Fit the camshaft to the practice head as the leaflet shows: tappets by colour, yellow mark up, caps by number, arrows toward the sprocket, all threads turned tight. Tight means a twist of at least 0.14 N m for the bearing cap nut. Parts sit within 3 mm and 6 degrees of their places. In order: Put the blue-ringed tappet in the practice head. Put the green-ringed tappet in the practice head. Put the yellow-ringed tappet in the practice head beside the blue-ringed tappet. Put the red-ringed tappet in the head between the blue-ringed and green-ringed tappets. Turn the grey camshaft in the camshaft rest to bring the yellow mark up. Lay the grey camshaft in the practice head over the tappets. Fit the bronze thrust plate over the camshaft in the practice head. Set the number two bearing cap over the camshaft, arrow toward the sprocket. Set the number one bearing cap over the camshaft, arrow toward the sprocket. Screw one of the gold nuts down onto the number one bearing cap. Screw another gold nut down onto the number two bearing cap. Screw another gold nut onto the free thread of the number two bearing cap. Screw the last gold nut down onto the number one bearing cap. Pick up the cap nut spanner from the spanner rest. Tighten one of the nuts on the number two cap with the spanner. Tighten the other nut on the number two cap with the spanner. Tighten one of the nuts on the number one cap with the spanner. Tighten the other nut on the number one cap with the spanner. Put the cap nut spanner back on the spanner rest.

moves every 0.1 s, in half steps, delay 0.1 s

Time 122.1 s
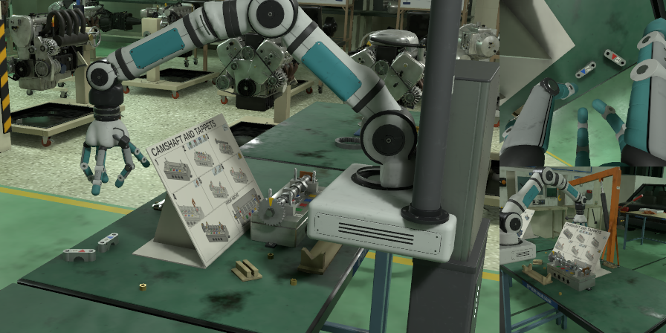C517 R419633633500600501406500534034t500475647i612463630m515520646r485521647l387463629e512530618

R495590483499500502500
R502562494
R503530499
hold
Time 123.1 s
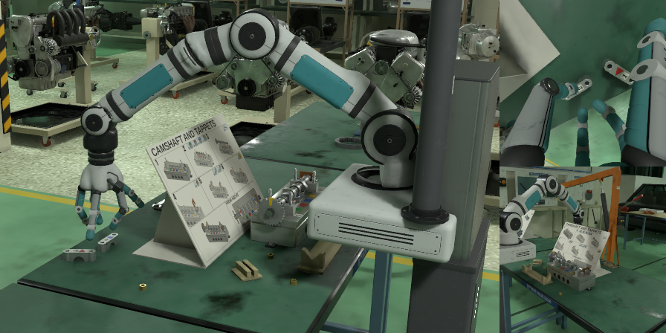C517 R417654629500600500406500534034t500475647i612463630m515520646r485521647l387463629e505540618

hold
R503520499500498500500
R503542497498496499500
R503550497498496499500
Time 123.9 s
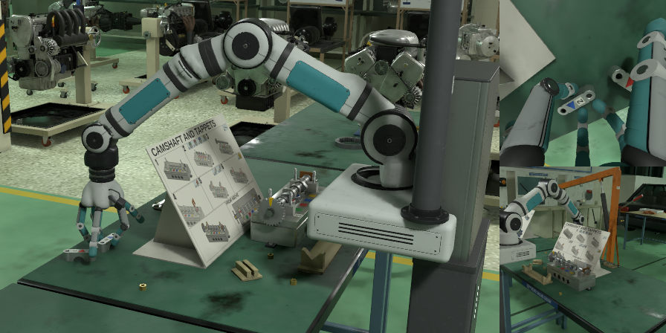C517 R417665629501600500405501532034t500475647i612463630m515520646r485521647l387463629e501545618

hold
Rt500502500i501500499m499499500r501498500
Rt500505500m497496500r503496500
Rt500508500m495494500r505493500
Rt500510500m494492500r506491500
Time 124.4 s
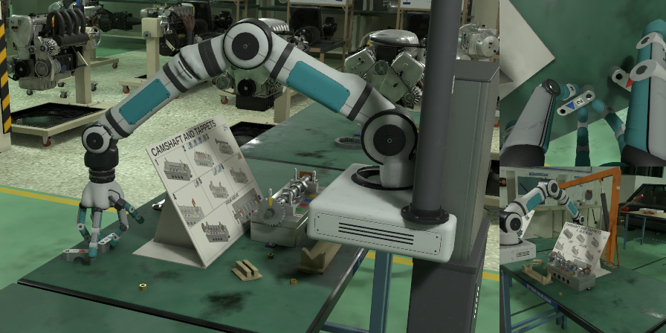C517 R417665629500600500405500532029t500478647i611464631m513518646r487518647l387463629e501545618

Rt500505500m497496500r503495500
Rt500501499m500499499r501498499
Rt500510494i501500499m496493495r506492494l502501502
Rt500519488i498501502m491487490r510486489l505502504
R502492501t500525483i495502504m488482487r513482486l506502505
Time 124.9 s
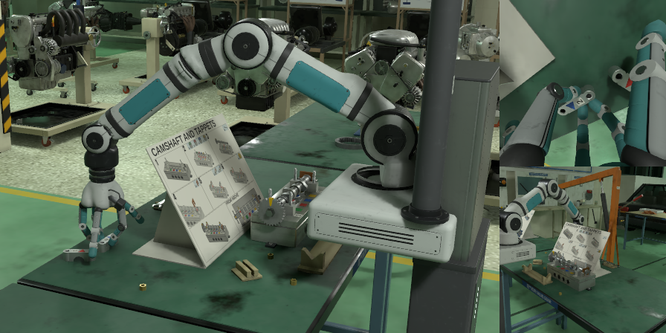C517 R417665629500600500405500532019t500482647i610464632m510514646r490514647l388463629e501545618

R504470501i494502505r511482487l506502505
R505444504i494502505m491482488r509482488l506502505
R508412512502504501500i494502505r508482488l506502505
R513388518502506501500l506502504
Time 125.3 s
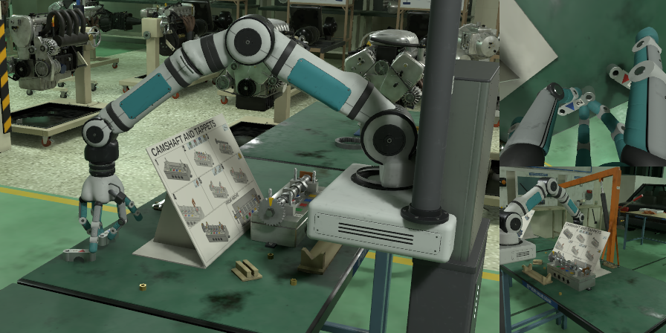C517 R418659629500600500405500532016t500484646i604466637m508514645r493514645l395466635e503542618

R516374521499508502500r507481488l506502504
R520372522499508502500l507502504
R525372524500506500500m492482488l507502504
R531374524502504501500l507502504
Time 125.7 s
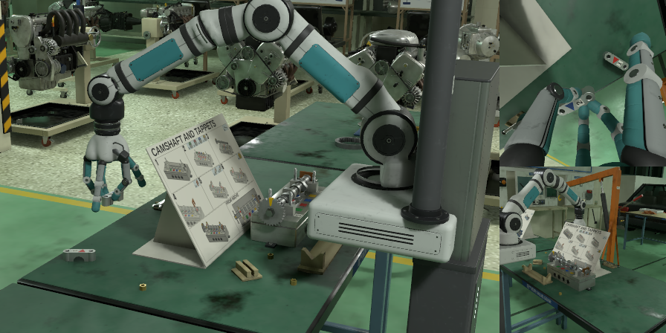C517 R420634633499600500407499537016t500484646i600468640m508514645r493513645l402468640e513529619

R541380528501502503500r507481488l506502503
R553384530500500504500m493481489l505502503
R570394535504492508500
R583408540507482509500
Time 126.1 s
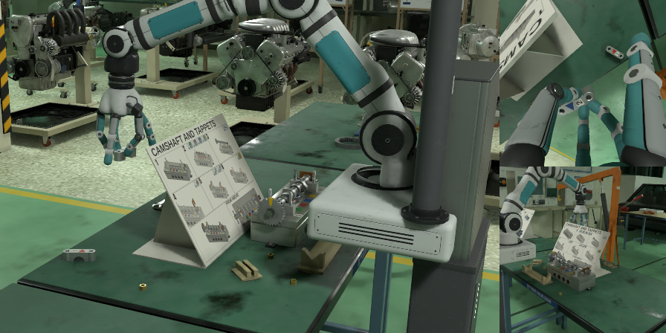C517 R428608639496600501408496539015t500484646i600468640m508514645r493513645l409471644e527517619

R599426543510470512500r506481489
R609446547512462515500
R618468550514458514500m494481488r505480488
R619488553517458513500
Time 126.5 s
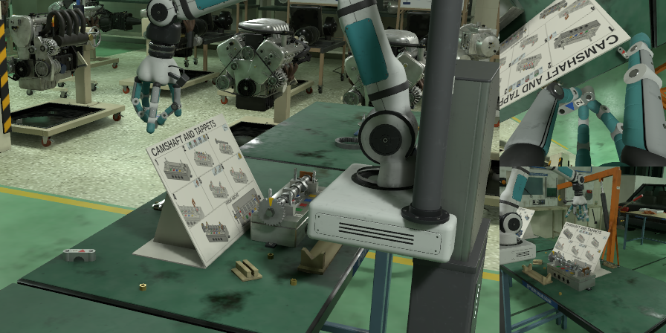C517 R448592648485599506403485519015t500484646i600468640m508513645r492513645l411471645e552505616

R619508553518462509500
R617522552518464504500
R615530551516464497500m495480489
R612536554515464493500
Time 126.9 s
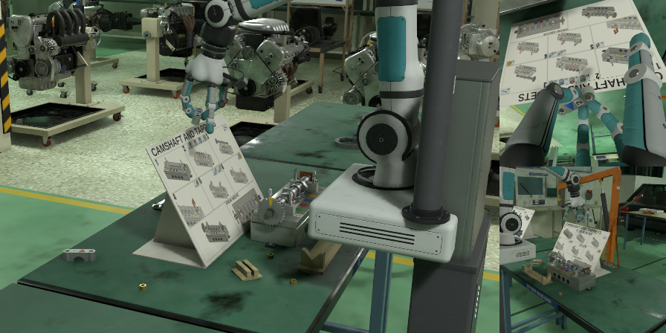C517 R473593659475596512404477487015t500483646i600468640m508513645r492513645l411471646e575501609

R609540556513464488500
R609544557510464485500m496480489r504480489
R606546561505462481500
R602546564504460478500
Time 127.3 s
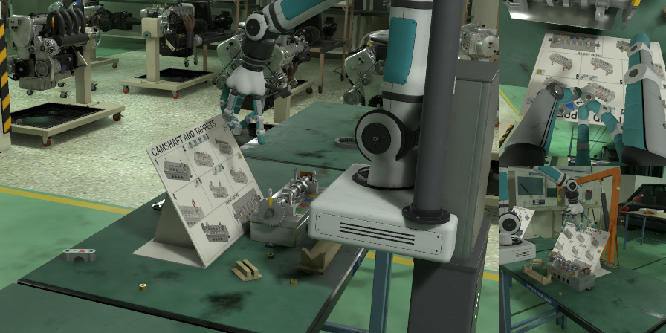C517 R497602671478597514410485460015t500483646i600468640m508513645r492513645l411471646e583501604

R602548565499458478500
R602550564497456480500
R602552564497450480500
R600552563497446480500
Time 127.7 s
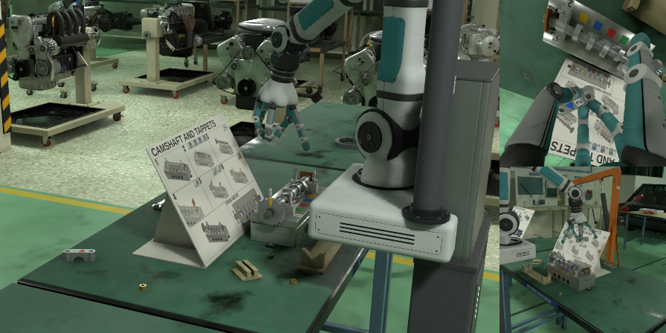C517 R519612684488599508425496434015t500483646i600468640m508513645r492512645l411471646e578501607

R597552561494444483500t500525483m496480489r503481489
R589552554493446485500
R561552537495464490500
R529550519498482495500
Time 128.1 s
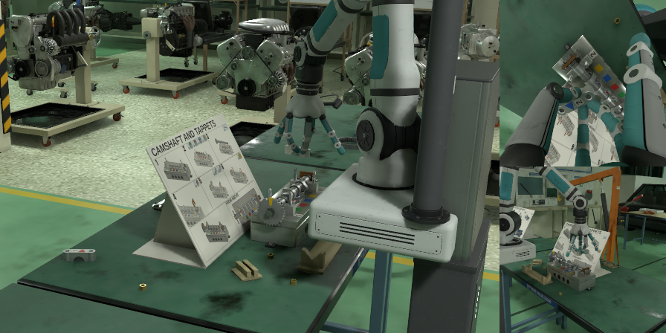C517 R539623696497600501458500409015t500483646i600468640m508513645r492512645l411471646e573502619

R510532508m497480489r502481490
hold
R500498500503500499500
R501498498
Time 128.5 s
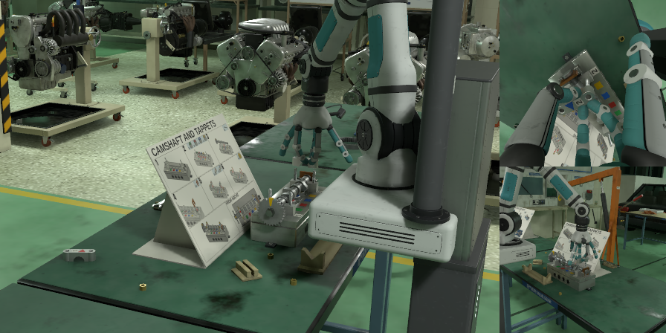C517 R543631699499600500465499406015t500483646i600468640m509513645r492512645l411471646e571503626

hold
hold
R500500500m498480489r501481490
R501504498500498500500
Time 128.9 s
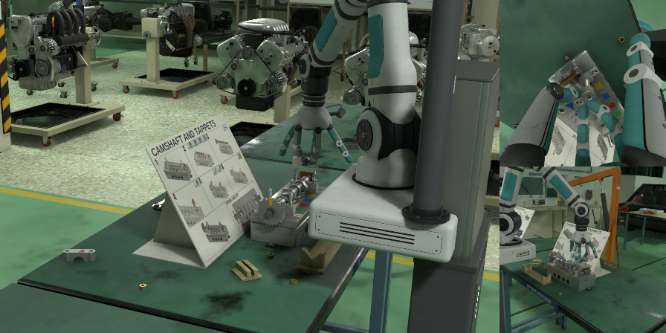C517 R543631699500600500465500406015t500483646i600468640m509513645r492512646l411471646e571503625

R503516499
R502526501
R500530500
R500528500r500481490
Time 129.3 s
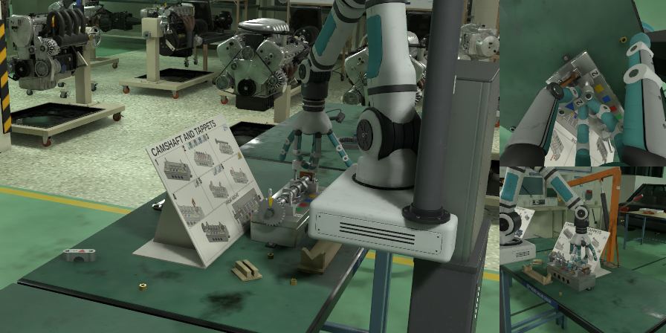C517 R543635698500600500466500406016t500483646i600468640m509512645r492512645l411471646e570503628

R500528500
R502526501
R502516501
Rm498481490r499480491
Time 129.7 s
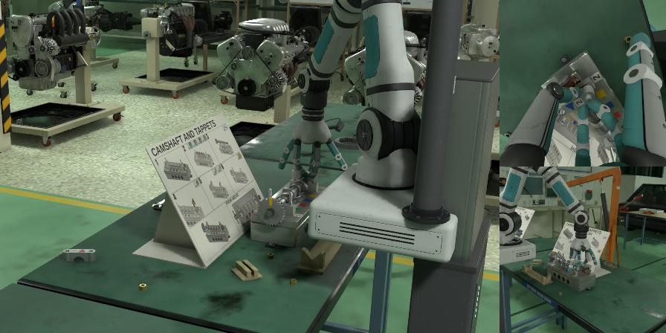C517 R543641698500600500466500406016t500483646i600468640m509512645r492512645l411471646e568504632

hold
hold
Rt500514492m497491495r502492496
R500500500500498500500t500499500m500499500r500500499
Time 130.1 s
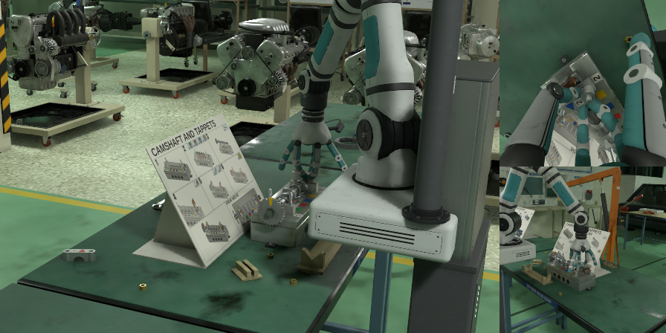C517 R543641699500600500466500406016t500483646i600468640m509513645r492513646l411471646e568505633

Rm501500500
R502498501500500500500m501500500r499500500
R502498501t500500499m501500499r499500500
R500494500t500499500r498500500
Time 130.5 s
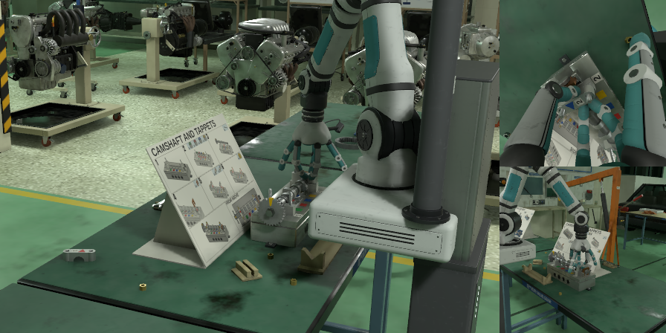C517 R543641699500600500467500406020t500481647i600468640m510515646r491515646l411471646e568505633

R501472498t500497499m503502499r497502499
R494446493499506502500t500497500
R465438474502532505500t500498500i504499497r497503500l493498496
R431442451507558511500i507498495m502502501r498502501l487496492
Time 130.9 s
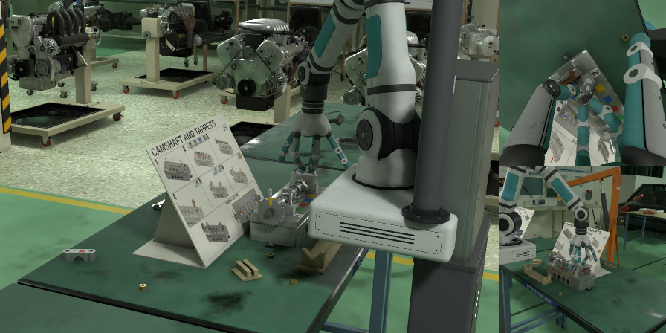C517 R542633698499600501462500407025t500478646i600468640m512516645r489516645l411471645e570503628

R412448438505568515500i507498495r498502501l482494488
R411450435504570518500i506498495m501502501l485495490
R412454438501570520500i504498496l489496491
R413454440499568519500i505498495m500501501l494498495
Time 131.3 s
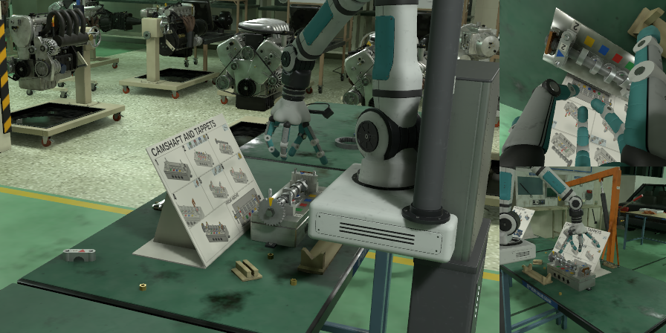C517 R523622685490599508422498437029t500478646i607466634m513518646r487518646l392465634e575501613

R411454441495566519500i505498495l496498497
R410452439492564521500t500499500
R410452439490564520500
R410452439489564519500
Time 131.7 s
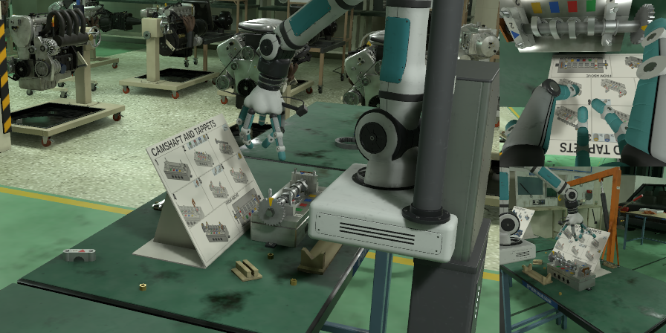C517 R504612672482598513403485481030t500477646i612464629m513519647r487518646l388463630e581501605

R410452439484564520500l498500498
R406454437482566519500
R404454437479568518500
R404458437475570514500l497499497
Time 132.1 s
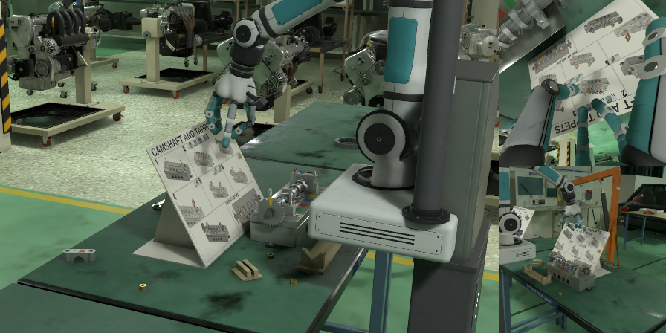C517 R484602659476596513409473531030t500477646i613463629m513519647r487518646l389464631e582501606

R404462437474570512500
R404472437476570508500
R405478439475572504500
R404488437475574499500
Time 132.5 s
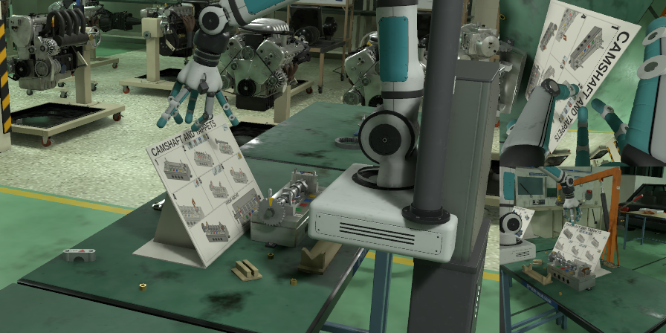C517 R464595645475596510440477576030t500477646i613463629m513519647r487518646l388464630e573501610

R403498434475576493500
R404512430476576489500
R404532430480576486500
R407554434484570486500
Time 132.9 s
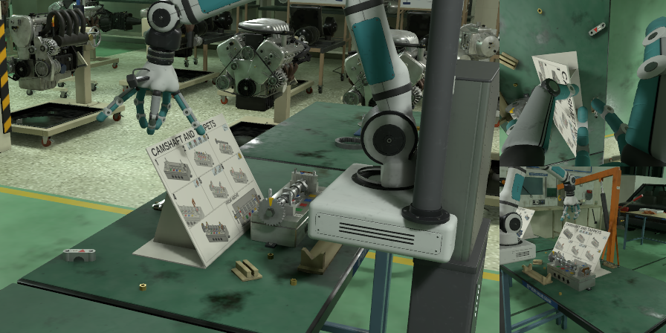C517 R443596630486599505490494599030t500477646i613463629m513519647r487518646l388464630e552505613

R415574443490560488500
R424590452493544491500
R432602464496524494500
R439610475497502497500
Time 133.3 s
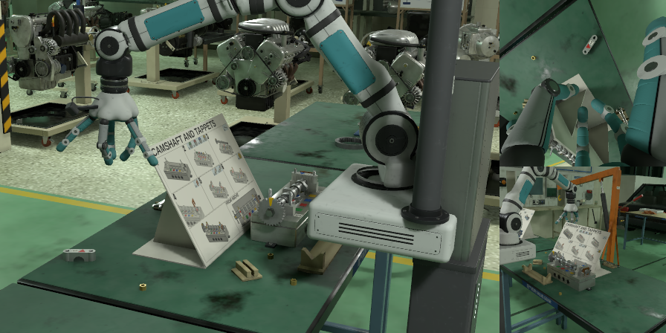C517 R425613617498600501529500596030t500477646i613463629m513519647r487518646l388464630e526517612

R440614482498482499500
R443614487500466500500
R447612493500454500500
R456602497500454500500
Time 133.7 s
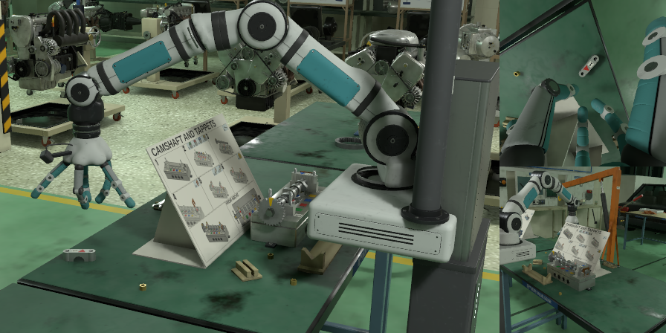C517 R412637613500600500514499599030t500477646i613463629m513519647r487518646l388464630e508534610

R474582501499468502500
R489554502499482504500
R499524504
hold
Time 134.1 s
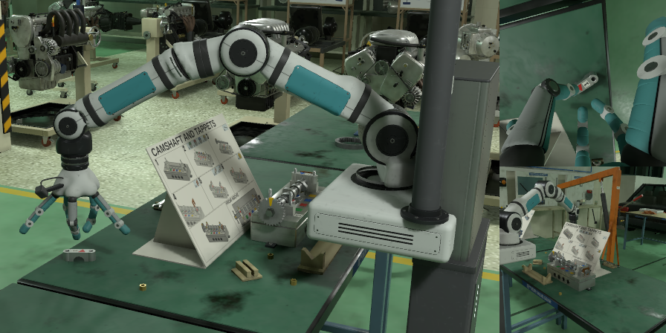C517 R406653613500600500494500600030t500477646i613463629m513519647r487518646l388464630e499547610

hold
R502512501t500499501m501501500r499502501
R501530503500498500500t500498501m502502500r498502501
R501536503t500498500
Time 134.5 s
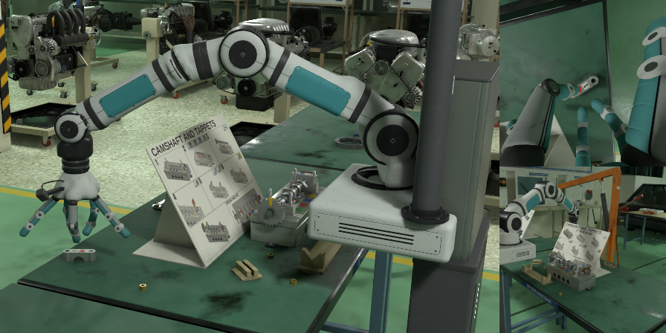C517 R406656613500600500493500600031t500476647i613463629m514519647r486519647l388464630e499548611

R501534503r499501500
R502530501
R504526501
R504514501
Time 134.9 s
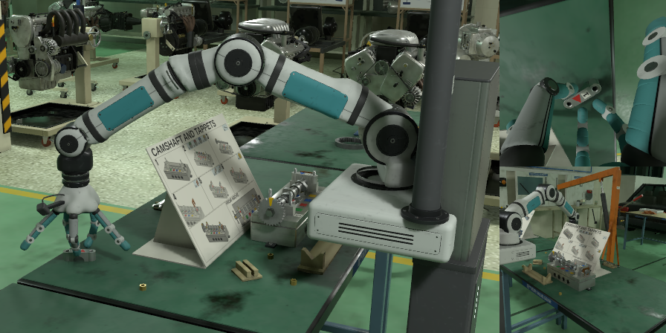C517 R406663613500600500493500600035t500474646i613463629m515521647r485520647l388464630e497552611

hold
hold
Rt500502500m499498500r501498500l499500499
Rt500505500m496495500r503496500
Rt500508500m495493500r505493500
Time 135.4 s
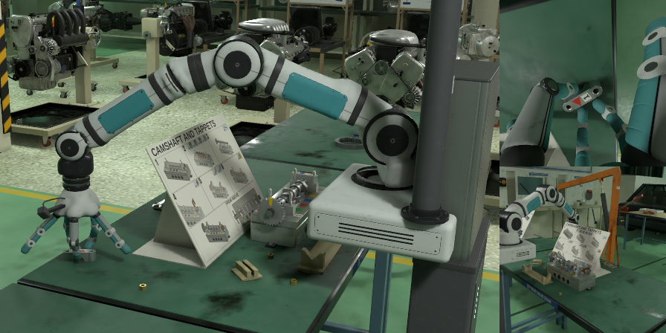C517 R406665613500600500493500600033t500475646i613463629m515520647r485520647l388464630e496553611

Rt500510500m495494500r506492500
Rt500505500m496495500r504495500l498499498
Rt500501499m499498499r501498499
Rt500510494i497501503m494491494r505492494l500500499
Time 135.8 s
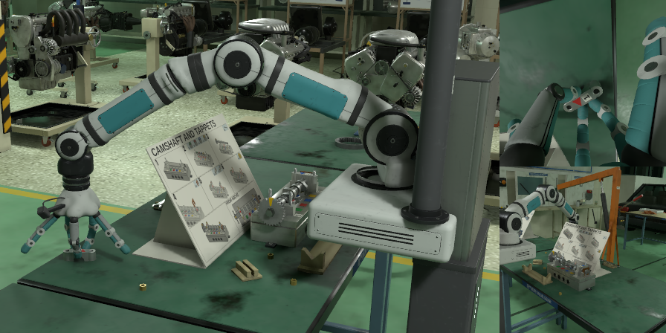C517 R406664613500600500493500600020t500482648i613463629m510515648r490515648l389464631e496553611

Rt500519488i495502504m490486489r509486489l503501503
R502494501t500524484i494502505m488482487r512482487l506502505
R504472501499498502500t500524484i494502505m490483488l506502505
R504444506500492504500i494502505m492482488r509482488l506502505
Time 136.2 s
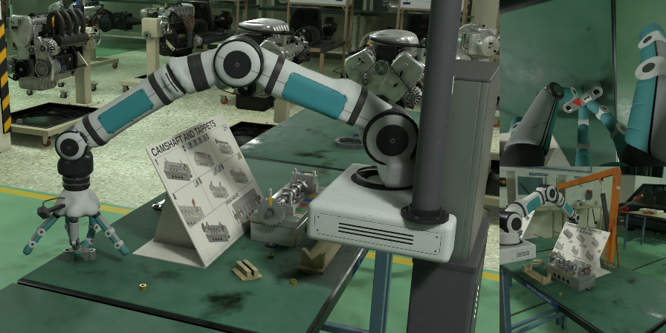C517 R406664613500600500492500600015t500483646i607465633m507513645r493513645l393466635e496553611

R509412521506470513500t500524484i494502504l506502505
R517394534509448522500i494502504m493482489r507482489
R522382544513436528500i494502504
R525380548517432528500i493502504
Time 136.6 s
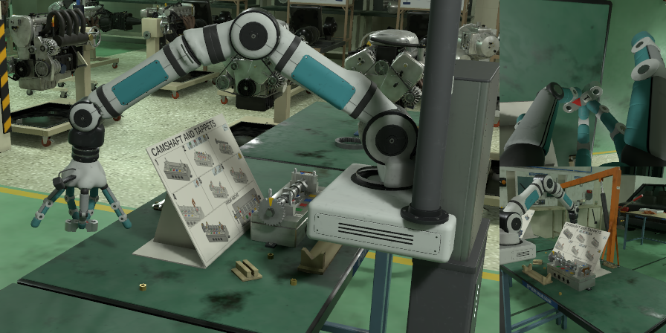C517 R408645618487599503466493594015t500483646i600467639m507513645r493513645l400468640e505539612

R529382549522432527500i493502504m494481489
R532384550527432525500i493502504r506481489
R536386552531434520500
R543388552533434514500i496502502
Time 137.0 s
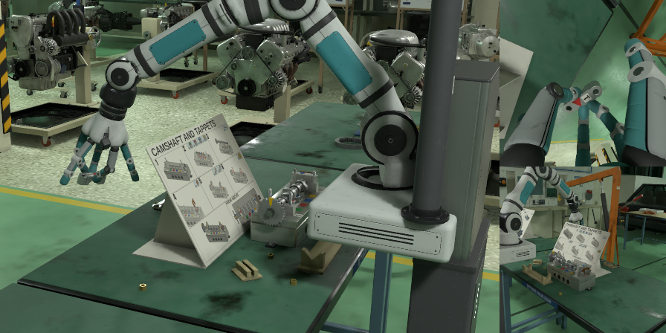C517 R413620629465593507429469563015t500483646i592470643m507513645r493513645l400468640e524519614

R551392553537434505500
R558396556539434499500m495481489r505481489
R569406555538432491500
R580414555536430483500
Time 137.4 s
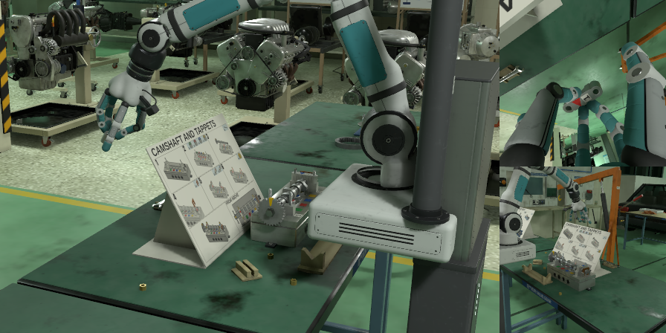C517 R424597641457589512411455512015t500483646i589471645m507513645r492513645l400468640e543508615

R591430553536426479500m496480488r504480488
R602446548534424476500
R611462541532424476500
R618478538529424473500t500525483m497481489r504480489
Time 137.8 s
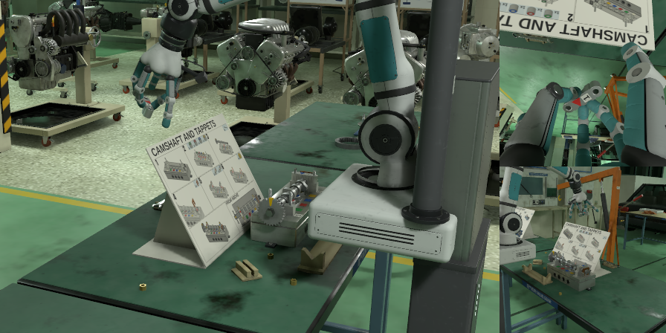C517 R444584651463592513416473453015t500483646i589472645m508512645r492512645l400468640e560503614

R620506532527426474500
R612528525524430477500
R594536516519442484500
R569534511513456488500m498481490r503480489
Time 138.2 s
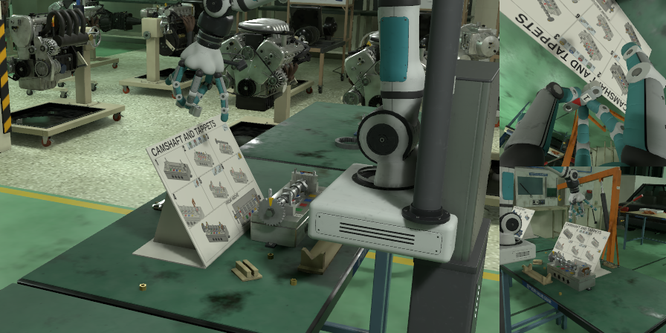C517 R468586657471595513450497413015t500483646i589472645m508512645r492512646l400468640e575501609

R538522506507476492500
R514508503
hold
Rm498481490r502480489
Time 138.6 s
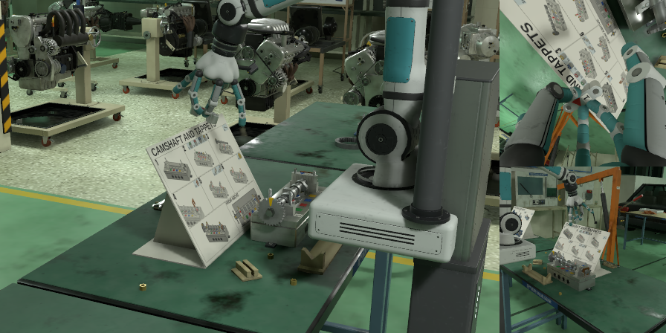C517 R475590658472595514464503407015t500483646i589472645m508512645r492512646l400468640e580501607

R502498501
hold
Rm499481490r501480489 B497499500
B488497500
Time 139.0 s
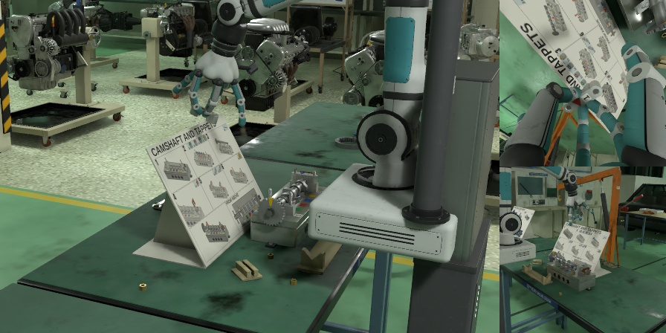C517 R475590658473595514464503407015t500483646i589472645m508512645r492512646l400468640e580501607

B474493500
Rt500526482m500481490 B461489500
B451485500
Rr500480490 B444484500
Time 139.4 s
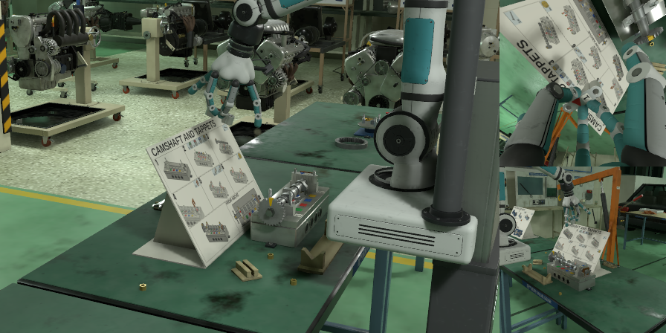C517 R487590656473595514464503407015t500483646i589472645m508512645r492512646l400468640e590501606

B442484500
Rm501481491 B445484500
B452486500
B462489500
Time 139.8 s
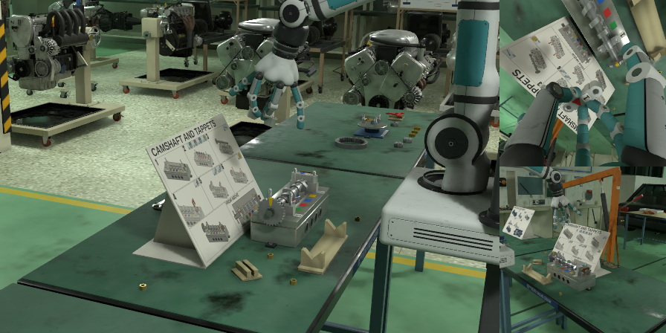C517 R513590654473595514464503407015t500482646i589472645m508512645r492512646l400468640e614501603

B474493500
B488497500
Rm501481491r499480490
hold
